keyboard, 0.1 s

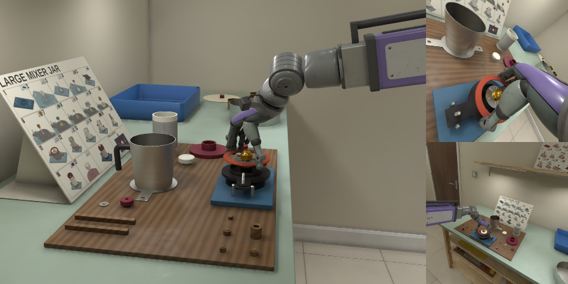R 76 319 919, 0 100 0, -52 0 86, 93, tips 15 -12 120, 21 103 119, 5 104 123, -12 101 120, -28 97 101. Base. Camera 406, 1 30 95, 100 -2 0

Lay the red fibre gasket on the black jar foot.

> f5 x8
